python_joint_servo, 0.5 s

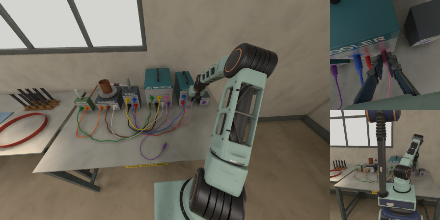R joints 27 45 19 90 -17 22 -3, 680 -138 882, 42 0 -91, 0 -100 0, 14. Torso joints 343. Base. Head -4 46. Camera -1 129 1481, 69 -5 -72, -7 -100 0
arm.servo_j([0.476, 0.792, 0.325, 1.573, -0.293, 0.392, -0.046])
arm.gripper.move(0.014)
torso.move(0.343)
base.move(0.000, 0.000, 0.000)
head.move(-0.071, 0.802)

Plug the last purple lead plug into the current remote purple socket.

arm.servo_j([0.480, 0.781, 0.328, 1.580, -0.290, 0.398, -0.048])
arm.gripper.move(0.026)
head.move(-0.068, 0.801)
